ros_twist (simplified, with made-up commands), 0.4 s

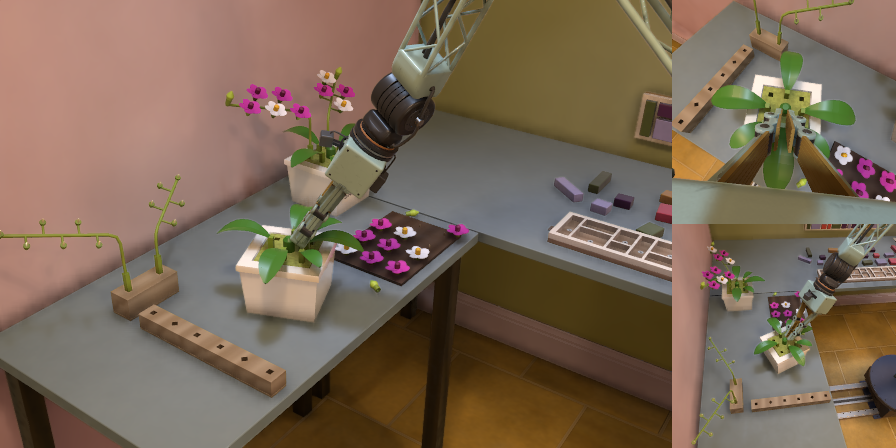R 907 23 151, 49 21 -84, 39 -92 0, 9. Camera 65 1077 921, 51 -71 -49, -81 -59 1

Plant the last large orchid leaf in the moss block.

twist: {linear: {x: -0.001, y: 0.000, z: -0.001}, angular: {x: 0.00, y: 0.00, z: 0.00}}
gripper: {position: 0.019}
